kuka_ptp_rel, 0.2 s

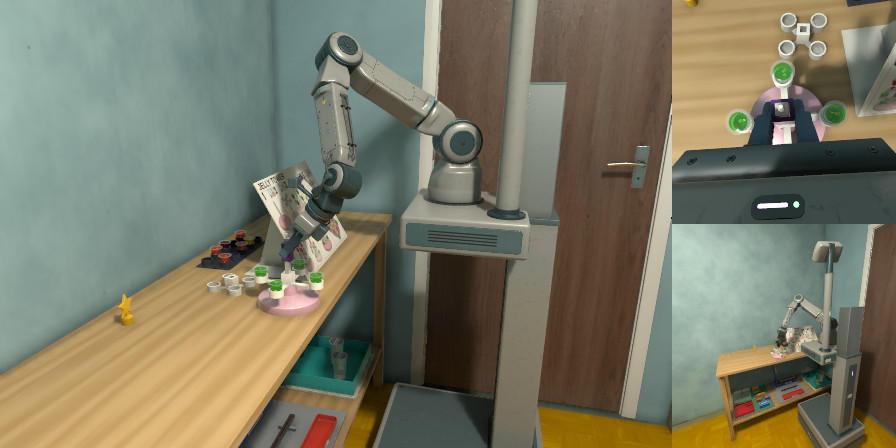R joints -19 52 47 124 -108 63 -37, 417 340 135, 62 -1 -79, -1 -100 0, 22. Torso joints 600. Base. Camera -34 1408 525, 28 -92 -27, -96 -29 0

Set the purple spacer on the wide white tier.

PTP_REL {A1 -0.64, A2 2.07, A3 -1.20, A4 -0.41, A5 -2.06, A6 0.41, A7 1.53}
GRIP(0.0)
